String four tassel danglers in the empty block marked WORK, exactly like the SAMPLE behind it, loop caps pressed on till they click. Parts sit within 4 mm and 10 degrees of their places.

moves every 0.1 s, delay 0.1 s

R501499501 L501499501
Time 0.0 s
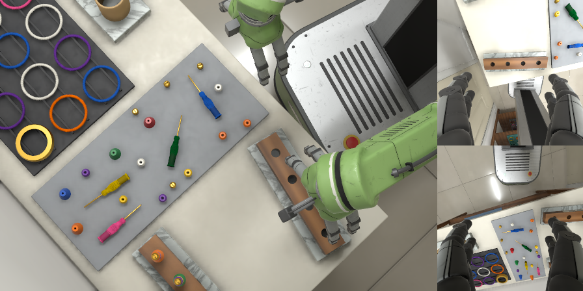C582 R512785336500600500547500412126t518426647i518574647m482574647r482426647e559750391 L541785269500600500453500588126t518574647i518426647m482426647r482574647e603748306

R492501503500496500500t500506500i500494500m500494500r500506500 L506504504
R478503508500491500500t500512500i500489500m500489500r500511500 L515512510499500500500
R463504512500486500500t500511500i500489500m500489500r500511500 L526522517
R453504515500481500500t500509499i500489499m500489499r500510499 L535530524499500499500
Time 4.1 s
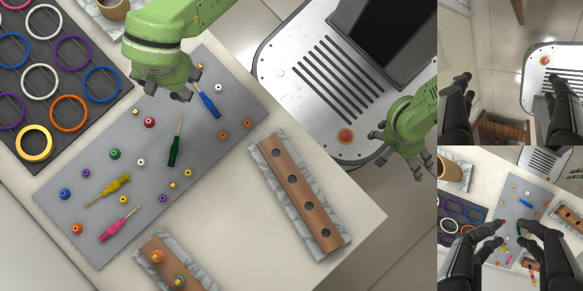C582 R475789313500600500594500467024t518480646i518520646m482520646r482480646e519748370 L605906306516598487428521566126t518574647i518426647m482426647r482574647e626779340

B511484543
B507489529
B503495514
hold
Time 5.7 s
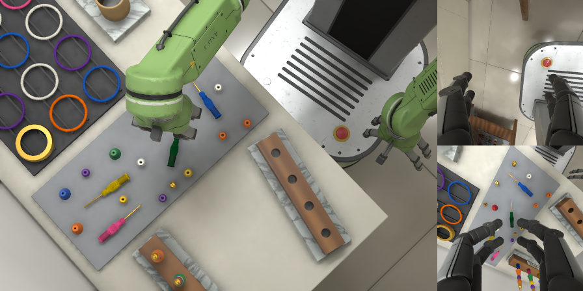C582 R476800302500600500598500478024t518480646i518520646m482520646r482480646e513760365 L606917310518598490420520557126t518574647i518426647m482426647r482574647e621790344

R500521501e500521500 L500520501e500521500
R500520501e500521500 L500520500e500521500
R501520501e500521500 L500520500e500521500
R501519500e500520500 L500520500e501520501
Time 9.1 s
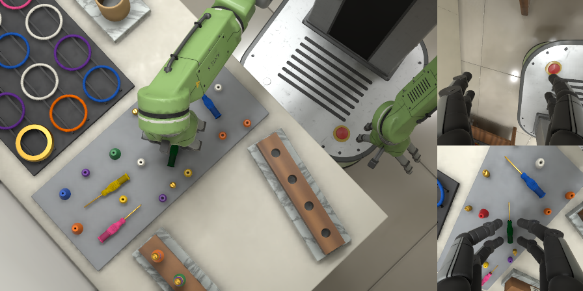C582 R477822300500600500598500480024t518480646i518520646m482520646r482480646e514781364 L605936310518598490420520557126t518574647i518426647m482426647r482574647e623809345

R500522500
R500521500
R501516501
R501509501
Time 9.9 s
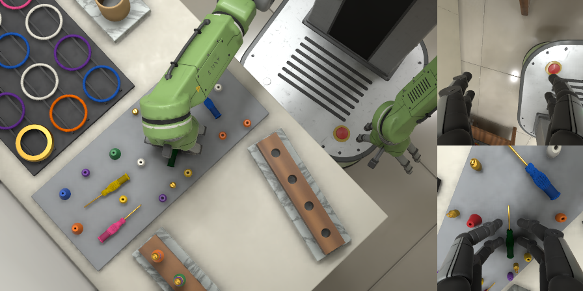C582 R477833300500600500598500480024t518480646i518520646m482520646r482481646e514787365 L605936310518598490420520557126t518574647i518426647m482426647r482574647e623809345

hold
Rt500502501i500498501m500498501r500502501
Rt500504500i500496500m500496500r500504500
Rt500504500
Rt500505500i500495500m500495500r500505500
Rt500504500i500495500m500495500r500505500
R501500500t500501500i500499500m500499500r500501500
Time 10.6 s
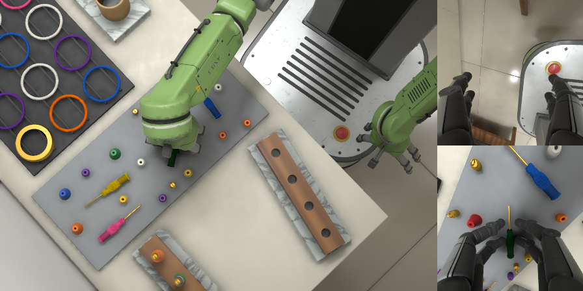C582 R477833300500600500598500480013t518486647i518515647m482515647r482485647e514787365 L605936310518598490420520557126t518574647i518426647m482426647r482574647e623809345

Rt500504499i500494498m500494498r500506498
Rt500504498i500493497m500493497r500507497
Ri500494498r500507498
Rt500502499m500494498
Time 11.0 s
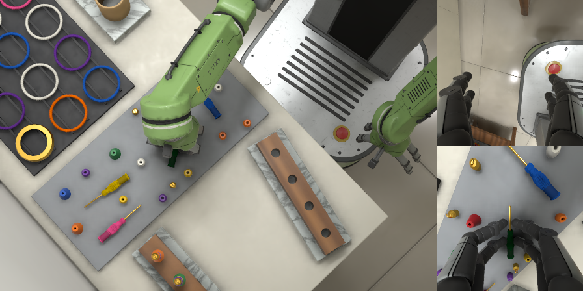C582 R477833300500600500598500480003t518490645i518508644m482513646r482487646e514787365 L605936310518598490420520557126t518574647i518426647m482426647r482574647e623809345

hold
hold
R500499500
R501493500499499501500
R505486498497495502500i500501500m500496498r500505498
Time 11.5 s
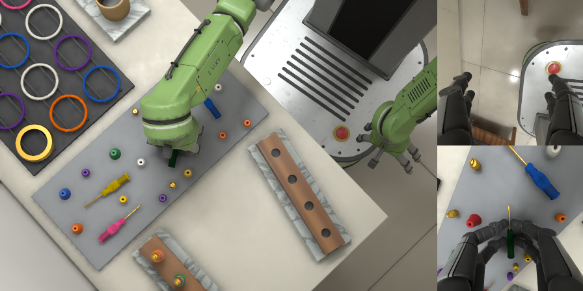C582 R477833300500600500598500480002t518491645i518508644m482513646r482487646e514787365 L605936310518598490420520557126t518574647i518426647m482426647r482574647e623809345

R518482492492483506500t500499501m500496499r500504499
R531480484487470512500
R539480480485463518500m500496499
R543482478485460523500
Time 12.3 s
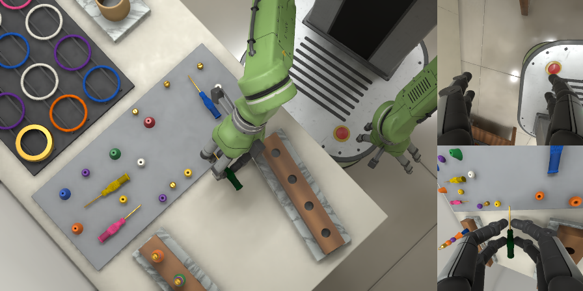C582 R504817283467583456562555556003t518490646i518509644m482513646r482487646e526793383 L606936310518598490420520557126t518574647i518426647m482426647r482574647e623809345

R543488476498469540500
R543488475501472542500
R542488475503477544500
R542488475505480545500
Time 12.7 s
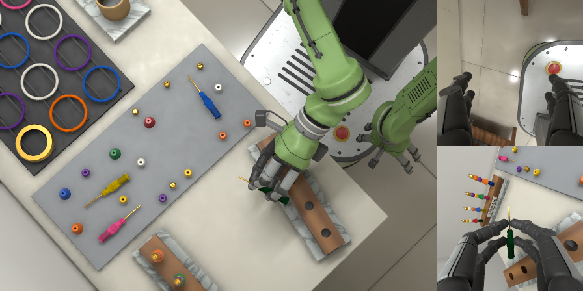C582 R523811272448556436492572569001t518490645i518508645m482513646r482487646e528795380 L606936310518598489420520557126t518574647i518426647m482426647r482574647e623809345

R542488476508484547500
R540489476509488547500
R537492478509492544500
R533495480508496540500
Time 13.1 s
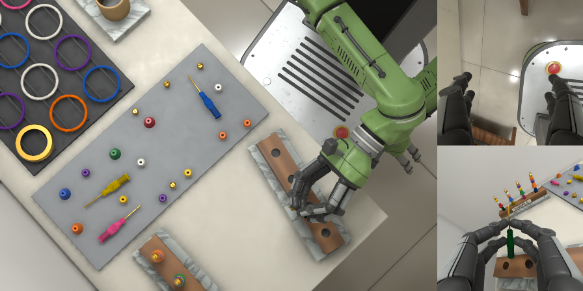C582 R540806261434522428437537569001t518490645i518508645m482513646r482487646e539794368 L606936310518598490420520557126t518574647i518426647m482426647r482574647e623809345

R525500485507498531500
R517506490505500521500
R508509496503500511500
R501509500t500499501i500501501m500496499r500504499
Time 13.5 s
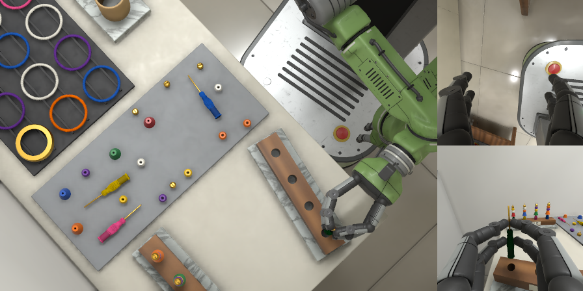C582 R551806255431500428428501569001t518490645i518507645m482513646r482487646e547793360 L606936310517598490420520557126t518574647i518426647m482426647r482574647e623809345

R498507501
R498504501i500501500
R499502501t500498501i500504501m500499500r500501500
hold
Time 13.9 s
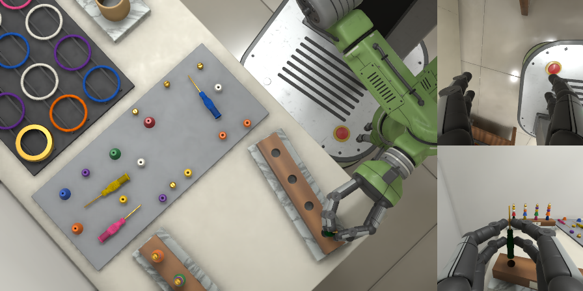C582 R550809255431500428428500569003t518489646i518509645m482513646r482487647e546793360 L606936310517598490420520557126t518574647i518426647m482426647r482574647e623809345

Rm500499500r500502500
hold
Rm500498500
Rr500503499
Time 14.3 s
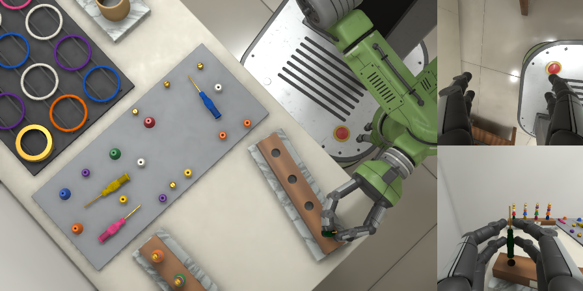C582 R550809255431500428428500569008t518488646i518512646m482514647r482486647e546793360 L606936310517598490420520557126t518574647i518426647m482426647r482574647e623809345

Rm500497500
Rr500503499
Rm500496499r500504499
hold
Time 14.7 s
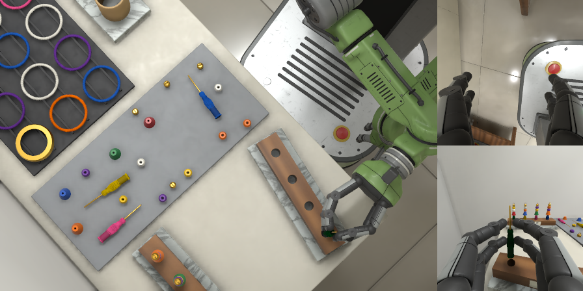C582 R550809255431500428428500569008t518488646i518512646m482513648r482487647e546793360 L606936310517598490420520557126t518574647i518426647m482426647r482574647e623809345

hold
Rm500496498
hold
Rm500496498r500504498
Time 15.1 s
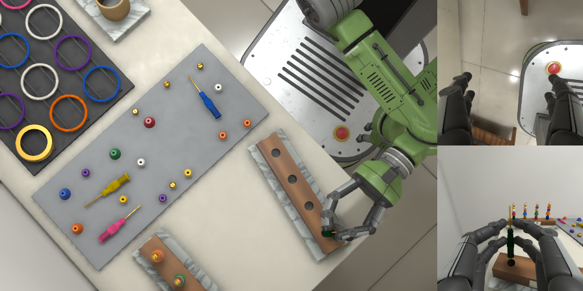C582 R550809255431500428428500569008t518488646i518512646m482513647r482487647e546793360 L606936310517598490420520557126t518574647i518426647m482426647r482574647e623809345

Rm500495498
Rr500505498
hold
R499501501
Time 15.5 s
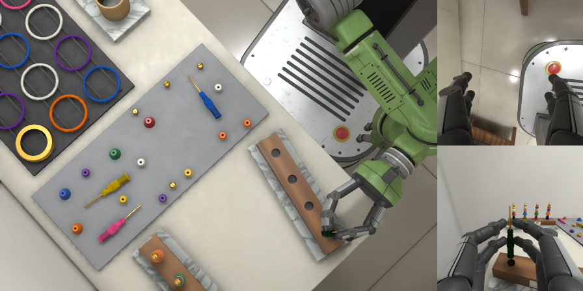C582 R550809255431500428428500569008t518488646i518512646m482513647r482487647e546793360 L606936310517598490420520557126t518574647i518426647m482426647r482574647e623809345

R499505501501500500500
R499508501
R499507501
R499505501m500494498r500506498
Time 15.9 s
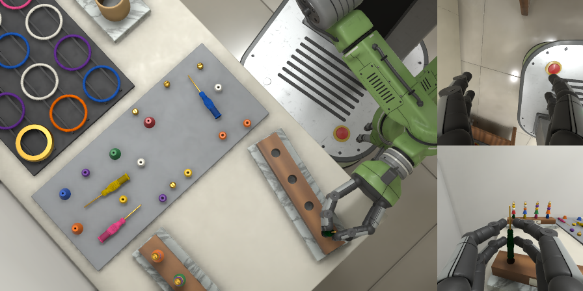C582 R550811255431501428428499569008t518488646i518512646m482513647r482487647e547794359 L606936310517598490420520557126t518574647i518426647m482426647r482574647e623809345

R499504501
R499504501
R500504500
R500503500
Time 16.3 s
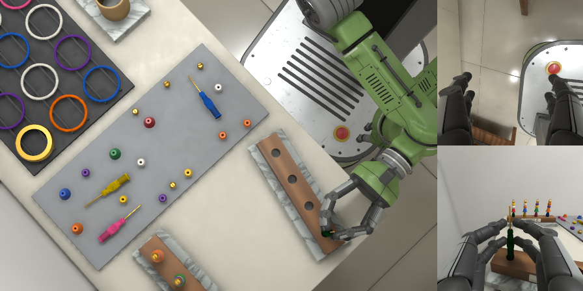C582 R550813255431501428428500569008t518488646i518512646m482513647r482487647e547794359 L606936310517598490420520557126t518574647i518426647m482426647r482574647e623809345

R500503501
R499503501
R499501501m500493497r500507498
hold
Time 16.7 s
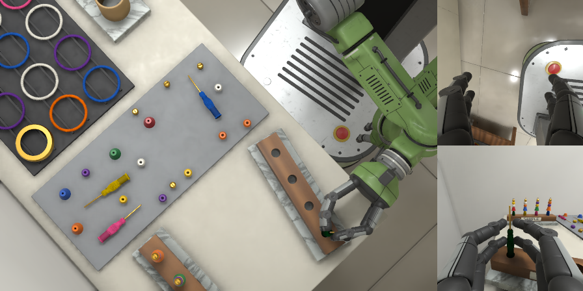C582 R550815255431501428428499569008t518488646i518512646m482513647r482487647e547794359 L606936310517598490420520557126t518574647i518426647m482426647r482574647e623809345

hold
R500500501
R500505501r500507497
R499511501
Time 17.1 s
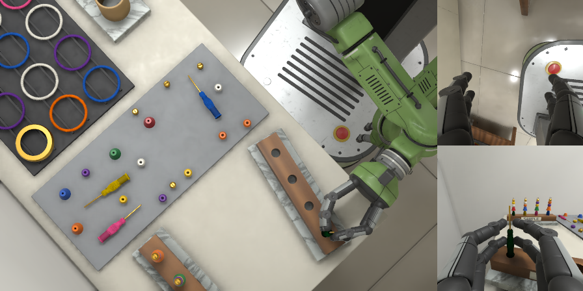C582 R550815255431501428428500569008t518488646i518512646m482512646r482487647e547794359 L606936310517598490420520557126t518574647i518426647m482426647r482574647e623809345

R499512501
R499509501r500507497
R500505501
hold
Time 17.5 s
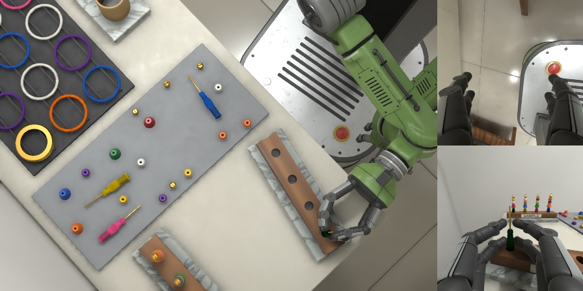C582 R550820255431501428428499569008t518488646i518512646m482512646r482487647e548795358 L606936310517598490420520557126t518574647i518426647m482426647r482574647e623809345

Rr500508497
hold
Rt500497500i500503500m500496498r500504497
Rt500492500i500508500m500502498r500498498
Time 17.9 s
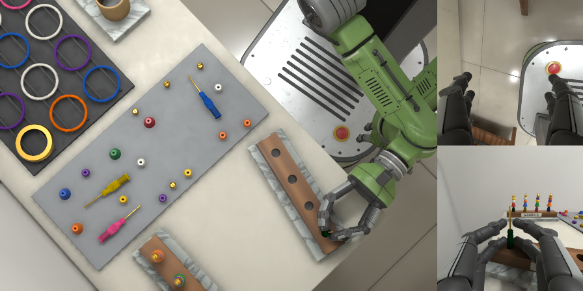C582 R550820255431501428428500569009t518487646i518512646m482513646r482487646e548795358 L606936310517598490420520557126t518574647i518426647m482426647r482574647e623809345

Rm500503498r500497498
Rm500504499r500496499
Rm500504500r500496500
Rm500504501r500495501
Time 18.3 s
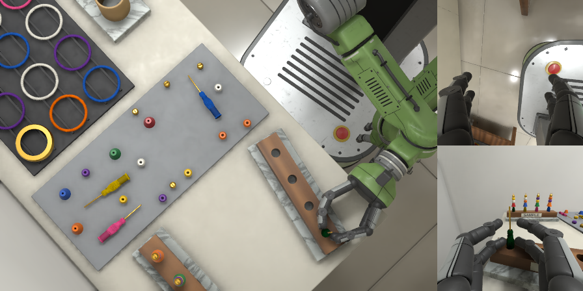C582 R550820255431501428428500569024t518480646i518520646m482516645r482484645e548795358 L606936310517598490420520557126t518574647i518426647m482426647r482574647e623809345

R500499502m500503502r500496502
R506494508
R512488515r500499501e501496508
R508485515502500498500m500501500e497495511 Le498499498
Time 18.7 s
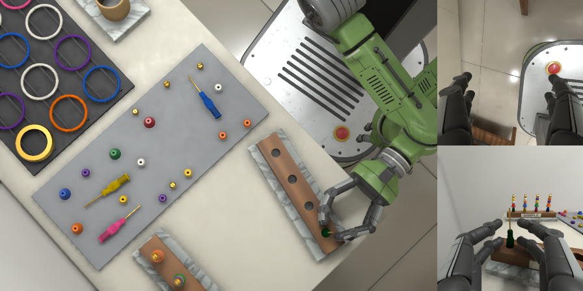C582 R553818258431501428427500569024t518480646i518520646m482520647r482480646e548794360 L606936310517598490420520557126t518574647i518426647m482426647r482574647e623808345

R497486514504500495500e491496514 Le499501499
R480491521508501489500
R466495530513501482500
R456498535516502477500
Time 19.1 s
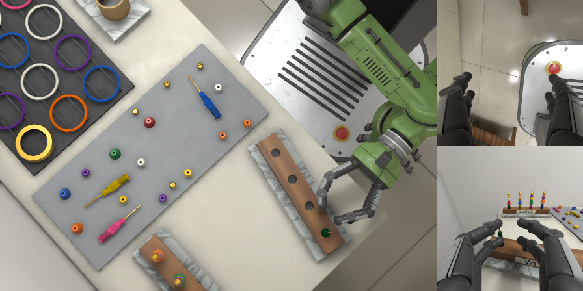C582 R546814267433521429428503569024t518480646i518520646m482520647r482480646e538793371 L606936310517598490420520557126t518574647i518426647m482426647r482574647e623808345

R451500536518502476500
R447501531519503476500
R443501525518504477500
R439501516517504479500
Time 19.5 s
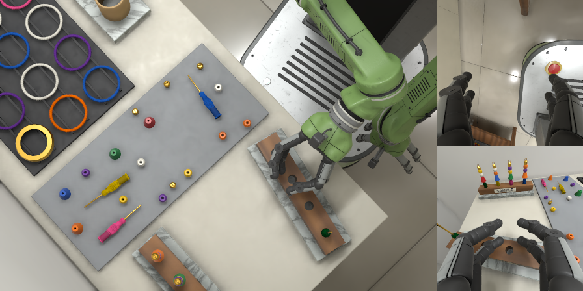C582 R524815281446561442432509573024t518480646i518520646m482520647r482480646e525788386 L605936310518598490420520557126t518574647i518426647m482426647r482574647e622808345

R437501509516504480500
R436501502515504482500
R436501498514503484500e498495469
R437501493513503486500
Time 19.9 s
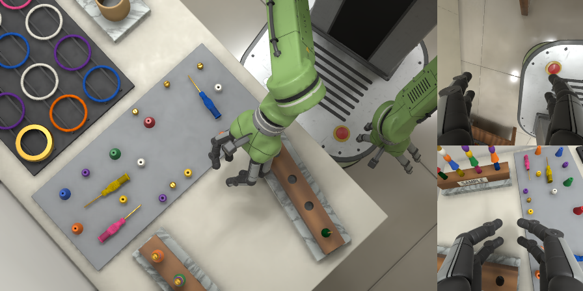C582 R497817283464585461438509578024t518480646i518520646m482520647r482480646e525785381 L606936310517598489420520557126t518574647i518426647m482426647r482574647e623809345

R437501491512503487500
R436501489512503487500
R436502488512503488500
R439502488512503489500
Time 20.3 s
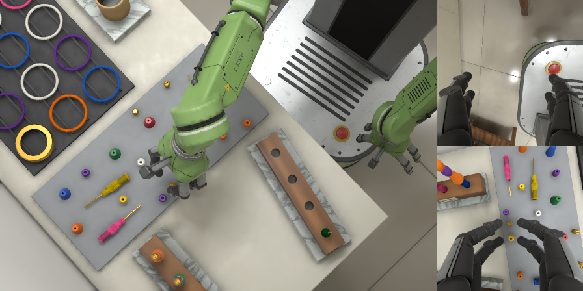C582 R470818278482596480443507582024t518480646i518520646m482520647r482480646e513777359 L605936310518598490420520557126t518574647i518426647m482426647r482574647e623809345

R442502488511503490500
R446504489510503491500
R451506491509502492500
R463509493507502494500
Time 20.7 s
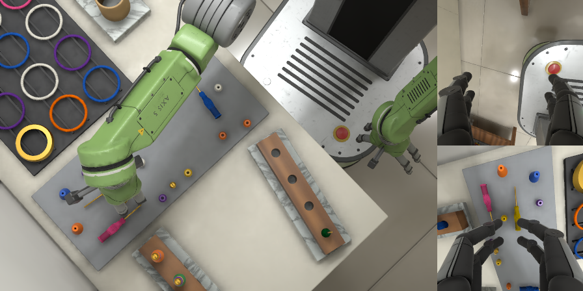C582 R446820274497600496447502585024t518480646i518520646m482520647r482480646e493764339 L605936310518598490420520557126t518574647i518426647m482426647r482574647e623809345

R475512496504501496500
R488513498502501499500e488502490
R498511500e498512497 Le502501502
R502507500
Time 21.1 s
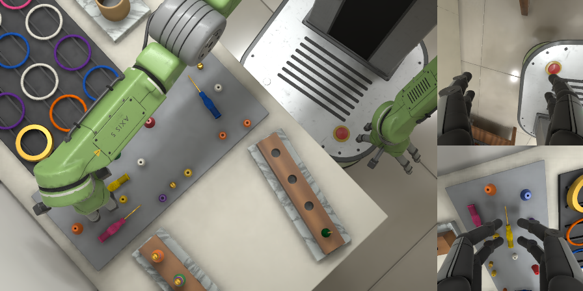C582 R439825273501600501449500586024t518480646i518520646m482520647r482480646e486763334 L605936310518598490420520557126t518574647i518426647m482426647r482574647e624809346

R502504500
hold
hold
hold
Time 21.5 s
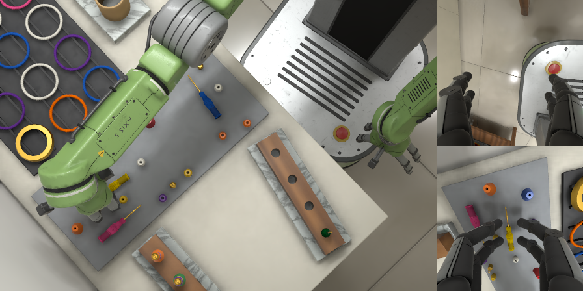C582 R440826273500600500448500586024t518480646i518520646m482520647r482480646e486764334 L605936310518598490420520557126t518574647i518426647m482426647r482574647e623809345

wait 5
R501499501
hold
hold
R501509500
R501518499
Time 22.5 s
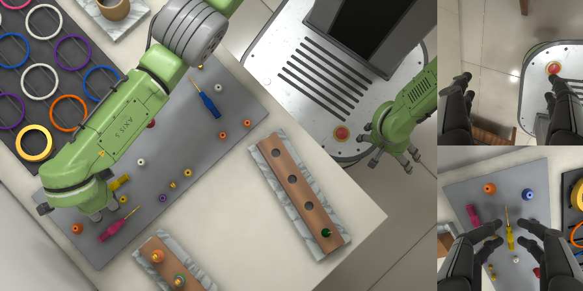C582 R440828273500600500448500586024t518480646i518520646m482520647r482480646e487765334 L605936310518598490420520557126t518574647i518426647m482426647r482574647e623809345

R500517499
R500510500
hold
R501501502
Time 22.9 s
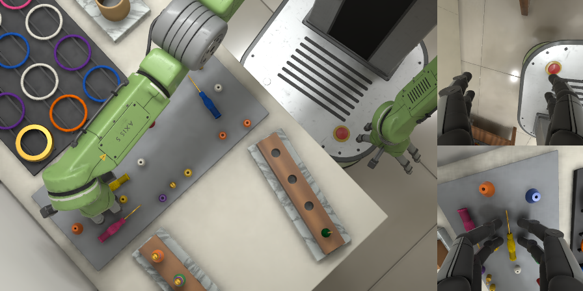C582 R440833272500600500448500586024t518480646i518520646m482520646r482480646e486767334 L605936310518598490420520557126t518574647i518426647m482426647r482574647e623809345

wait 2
Rt500502500i500498500m500498500r500502500
Rt500504500i500496500m500495500r500505500
Rt500504500
Rt500504500i500496500m500495500
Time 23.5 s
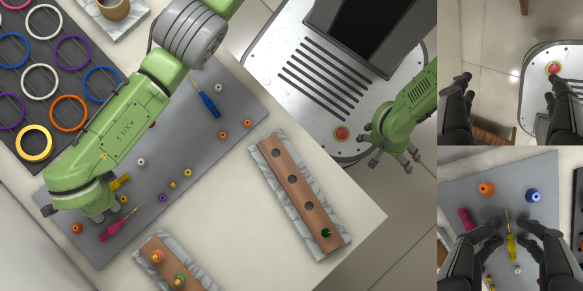C582 R440833272500600500448500586019t518482646i518518646m482518646r482482646e486767334 L605936310518598490420520557126t518574647i518426647m482426647r482574647e623809345

Rt500504500i500496500m500495500r500505500
Rt500504500i500496500
Rt500502499i500497499m500496499r500504499
Rt500506498i500492497m500491497r500509497
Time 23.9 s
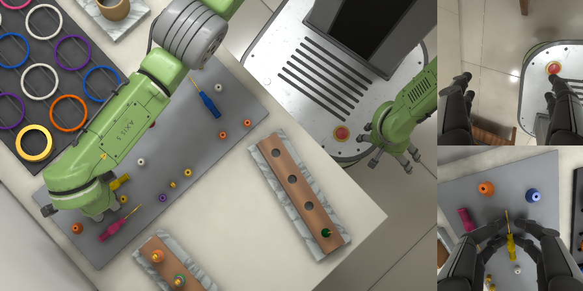C582 R440833272500600500448500586010t518487646i518514646m482513646r482487646e486767334 L605936310518598490420520557126t518574647i518426647m482426647r482574647e623809345

R501499501t500506497i500490496m500489496r500510496
R501493500r500510496
R503485500499499501500t500503499
R517476500494497505500i500498499
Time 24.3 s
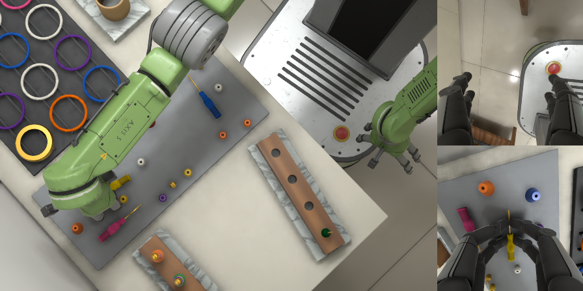C582 R440831272500600500448500586000t518491644i518506643m482512646r482488646e487766334 L605936310518598490420520557126t518574647i518426647m482426647r482574647e623809345

R533472500490495509500
R544474501487493513500
R550479501485492514500
R555484501483491515500
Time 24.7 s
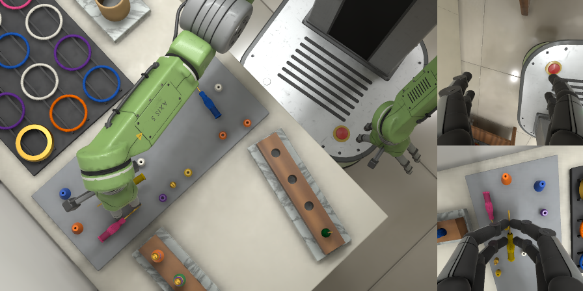C582 R454821272485598483441505581000t518492645i518507643m482512646r482488646e505777349 L606936310518598490420520557126t518574647i518426647m482426647r482574647e623809346

R559485500482490517500
R562486500481490518500
R564487500479490518500
R563487500479490518500
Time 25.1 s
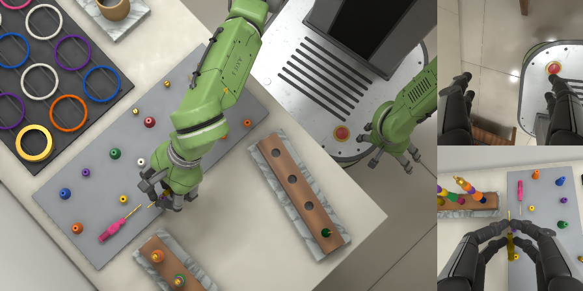C582 R479814271466583455428509569000t518492645i518507643m482512646r482488646e522789372 L605936310517598490420520557126t518574647i518426647m482426647r482574647e623809345

R563487500479490518500
R563488499478491517500
R562489499478491517500
R561489498478491517500
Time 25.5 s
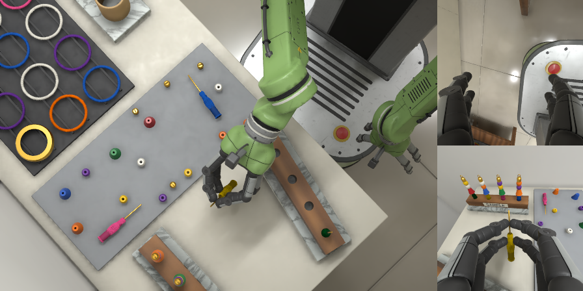C582 R506807270456553428418508556000t518492645i518507643m482512646r482488646e525795390 L606936310517598489420520557126t518574647i518426647m482426647r482574647e623809345

R561490498478491517500m500490496
R558492498479492515500
R553495498480493514500
R543501498484495511500
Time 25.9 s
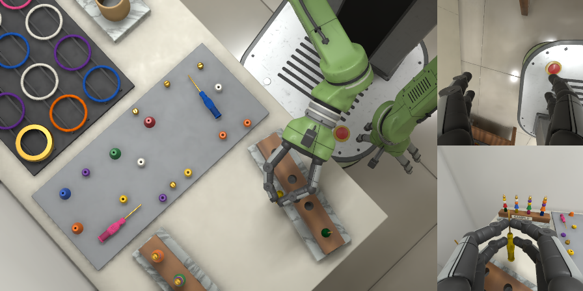C582 R530802269456518412411503545000t518492645i518507643m482511646r482488646e522801391 L605936310518598489420520557126t518574647i518426647m482426647r482574647e623809345

R531507499488496508500
R517510500493497504500
R506510500
R500508500i500498500
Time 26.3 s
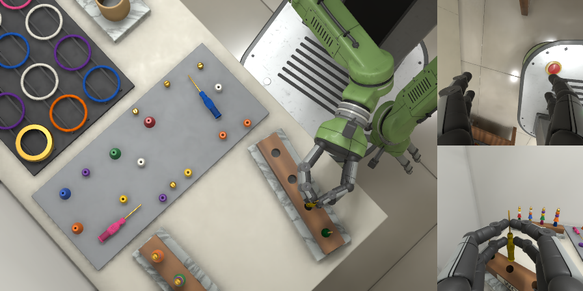C582 R542805269459500409409500541000t518492645i518507643m482511646r482488646e523803389 L606936310517598490420520557126t518574647i518426647m482426647r482574647e623809345

R499504500
R500502500
hold
hold
